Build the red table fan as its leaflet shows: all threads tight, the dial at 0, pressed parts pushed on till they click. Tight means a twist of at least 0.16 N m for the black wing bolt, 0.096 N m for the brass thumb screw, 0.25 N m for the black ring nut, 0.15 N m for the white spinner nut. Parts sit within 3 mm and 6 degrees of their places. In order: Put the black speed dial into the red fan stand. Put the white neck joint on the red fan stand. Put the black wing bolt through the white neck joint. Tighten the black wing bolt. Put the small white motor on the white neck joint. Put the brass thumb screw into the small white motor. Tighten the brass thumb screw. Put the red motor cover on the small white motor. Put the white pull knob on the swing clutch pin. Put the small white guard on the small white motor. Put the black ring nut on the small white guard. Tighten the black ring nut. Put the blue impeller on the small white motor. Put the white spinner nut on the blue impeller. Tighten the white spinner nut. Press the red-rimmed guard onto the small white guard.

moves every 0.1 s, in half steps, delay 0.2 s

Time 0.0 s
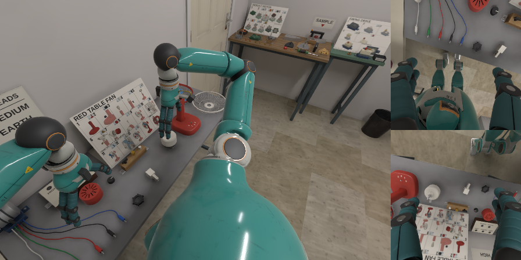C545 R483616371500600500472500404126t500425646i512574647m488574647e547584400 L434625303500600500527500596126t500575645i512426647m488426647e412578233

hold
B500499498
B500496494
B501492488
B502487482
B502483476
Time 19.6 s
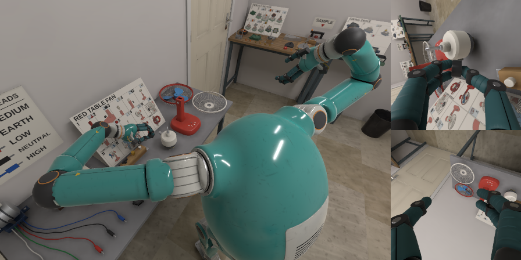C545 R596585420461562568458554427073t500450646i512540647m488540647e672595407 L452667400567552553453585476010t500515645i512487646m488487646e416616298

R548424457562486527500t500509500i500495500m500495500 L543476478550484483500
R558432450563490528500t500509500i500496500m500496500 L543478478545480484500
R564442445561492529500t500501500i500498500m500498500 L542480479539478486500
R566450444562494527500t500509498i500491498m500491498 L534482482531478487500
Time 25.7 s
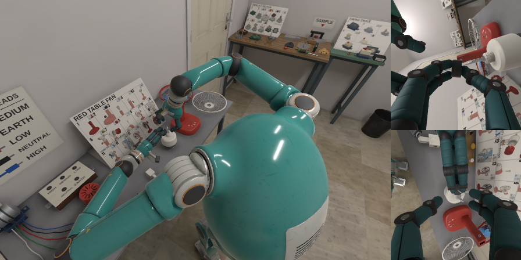C545 R471646393470594517423465553045t500468646i512531647m488531647e545594434 L467657393553500585471594518010t500515645i512488646m488487646e431640271

R488534507
R491528504 Lt500481491m500513495
R494520502
R497512502
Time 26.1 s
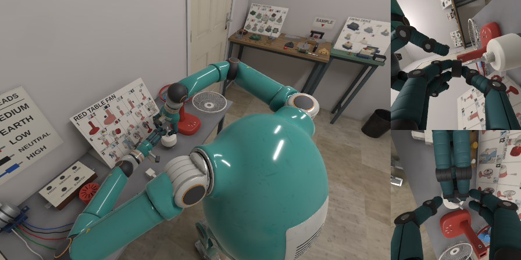C545 R469653395469594516422465552045t500468646i512531647m488531647e544599434 L467657393553500585471594518010t500515645i512487646m488487646e431640271

R497510502
R497508502
hold
hold
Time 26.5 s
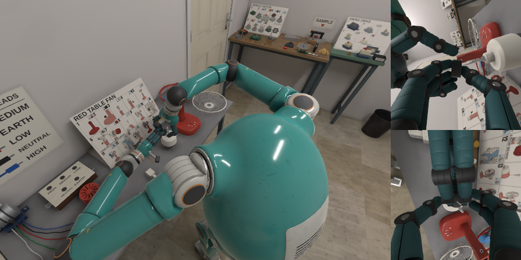C545 R468655395469594516422465552045t500468646i512531647m488531647e543600434 L467657393553500585471594518010t500515645i512487646m488487646e431640271

R500502500
Rt500505500i500495500m500495500
Rt500512500i500488500m500488500
Rt500512500i500487500m500487500
Rt500503500i500498500m500498500
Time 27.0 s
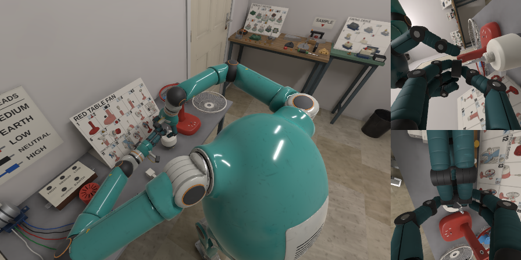C545 R468656395469594516422465552041t500470646i512529647m488529647e543600434 L467657393553500585471594518010t500515645i512487646m488487646e431640271

Rt500508497i500495498m500495498
Rt500518493i500488495m500487495
Rt500527487i500480492m500480492
Rt500526487i500481492m500480492
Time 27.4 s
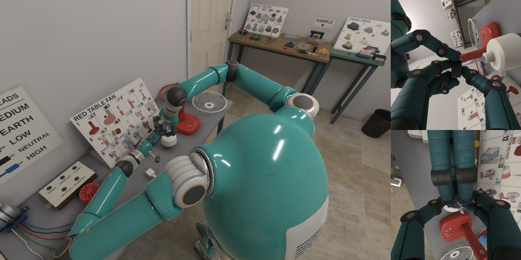C545 R468656395469594516422465552025t500478645i512520646m488521646e543600434 L467657393553500585471594518010t500515645i512487646m488487646e431640271

Rt500525489i500482494
Rt500518493i500487496m500485495
hold
hold
Lt500491496i500507497m500507497
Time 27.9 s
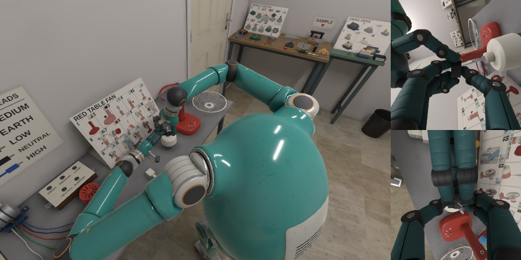C545 R468656395469594516422465552022t500480645i512519646m488520646e543600434 L467657393553500585471594518010t500514645i512487646m488487646e431640271

Lt500501500i500501500m500501500
Lt500502500i500499500m500499500
Lt500503500i500498500m500497500
Lt500503500i500496500m500496500
Lt500507500i500491500m500491500
Lt500509500i500487499m500490499
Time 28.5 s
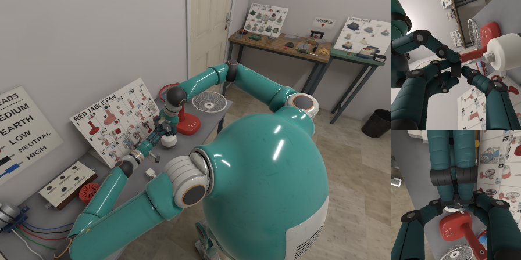C545 R468656395469594516422465552022t500480645i512519646m488520646e543600434 L467657393553500585471594518017t500518645i512484647m488484647e431640271

Li500487499m500492499
Li500493500m500496500
Li500499500
L496500495i500502500
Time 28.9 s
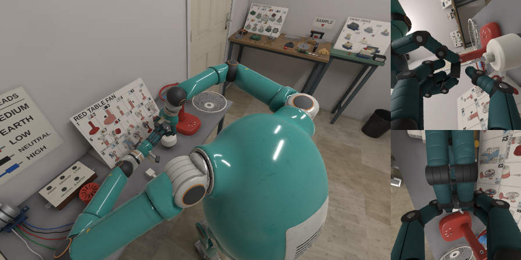C545 R468655395469594517422465552022t500480645i512519646m488520646e543600434 L467657393553500585471594518036t500526645i512472646m488475646e431640271

L490500483
L484500475i500502500
L483500473
L483500470
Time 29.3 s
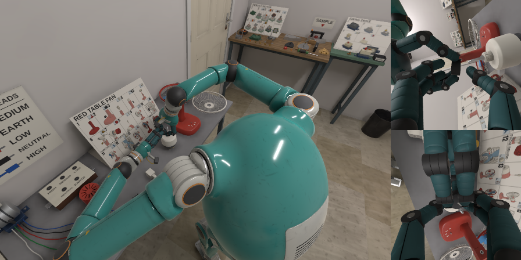C545 R468655395469594516422465552022t500480645i512519646m488520646e543600434 L465657390553500585471594518036t500527645i512473646m488474647e432639268

L481502467
L477500465
L476500461
L475500459
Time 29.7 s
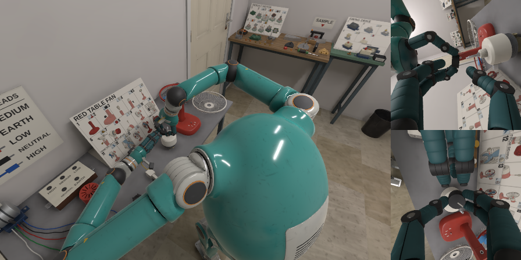C545 R468656395469594516422465552022t500480645i512519646m488520646e543600434 L461657383553500585471594518036t500527645i512474646m488474647e434635262

L474500457
L481500467
L492500486
hold
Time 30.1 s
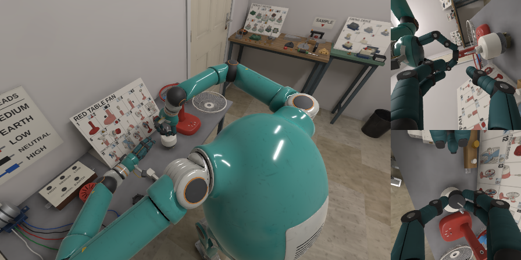C545 R468655395469594516422465552022t500480645i512519646m488520646e543600434 L456657374553500585471594518036t500527645i512474646m488474647e437630256

hold
hold
R523508498488528501500
R546514498478554504500
R551518505475564503500
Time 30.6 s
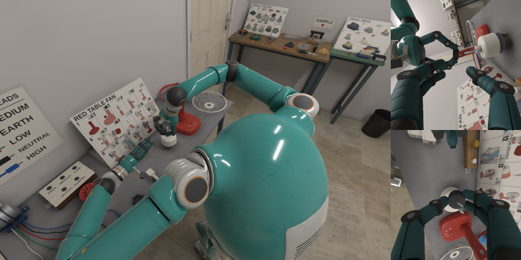C545 R469656395469594516424466555022t500480645i512519646m488520646e544601435 L455657374553500585471594519036t500527645i512474646m488474647e437631256

R547516510475566503500t500521491i500485495m500483494 L500500500
R541516512477566502500t500524489i500482493m500480492
R537516517478566501500t500526487i500480492m500478491
R534516522480568500500
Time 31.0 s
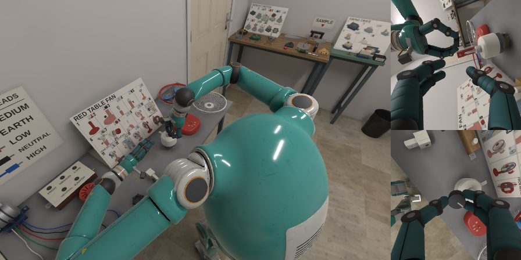C545 R480659396473596512461477589022t500480645i512519646m488520646e551607440 L455657374553500585471594519036t500527645i512474646m488474647e437631256

R531516525481568501500t500526488
R528516524481568501500
R527514527483568500500
R524514529484568499500
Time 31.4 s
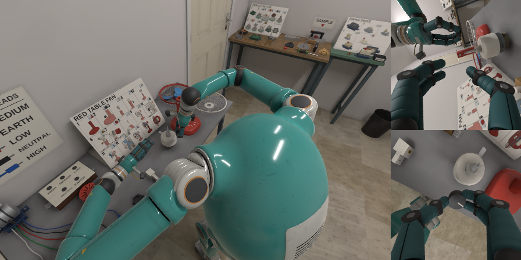C545 R487663401477597510511492599021t500480644i512519646m488520646e558613444 L455657374553500585471594519036t500527645i512474646m488474647e437631256

R521514532484570499500t500523490i500482493m500480492
R520514535484570499500t500524489i500481493m500479492
R520514535487568499500t500525488i500480492m500478491
R519514536489568498500t500523490i500482493m500480492
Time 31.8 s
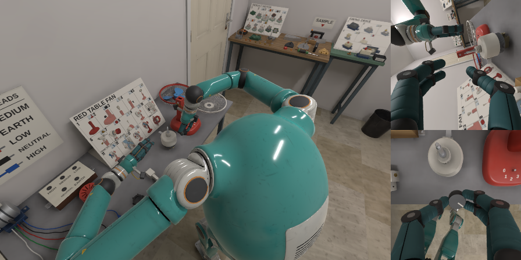C545 R493666407482598508560504580022t500480644i512519646m488520646e564617447 L455657374553500585471594519036t500527645i512474646m488474647e437631256

R517514537489570498500t500518493i500487495m500484494
R514514539489570498500t500519493i500485495m500483494
R514514539490570500500t500518493i500486495m500484494
R512512541490570500500m500484495
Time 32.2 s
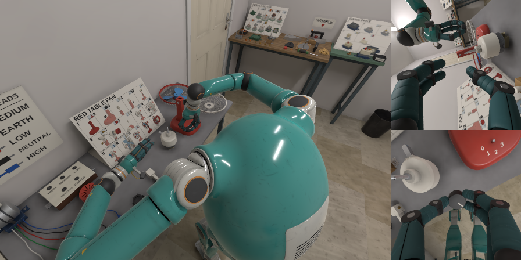C545 R497670417488599507594509532022t500480645i512519646m488520646e570621448 L455657374553500585471594519036t500527645i512474646m488474647e437631256

R511512542492570499500
R509512543493570498500
R509512546493570498500
R507512547492568499500
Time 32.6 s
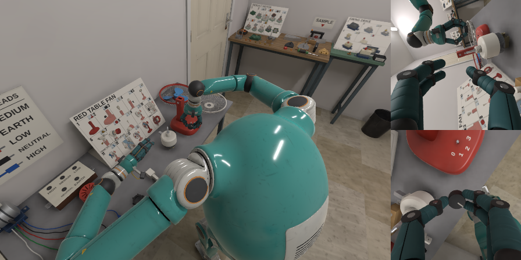C545 R500672425491599506598510485022t500480645i512519646m488520646e574624449 L455657374553500585471594519036t500527645i512474646m488474647e437631256

R506512548492568499500
R503512548493568498500
R503512548495568496500
R502510546496564498500
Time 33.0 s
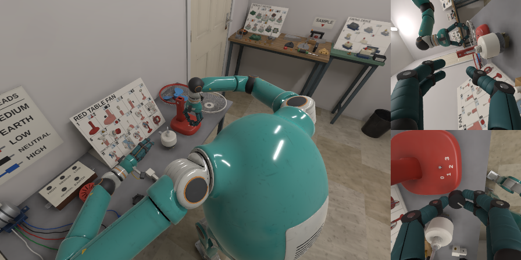C545 R501675435495600504577506437022t500480645i512519646m488520646e577627450 L455657374553500585471594519036t500527645i512474646m488474647e437631256

R499508546496558498500
R498508541496548498500
R498506531497540500500
R498504521498528501500
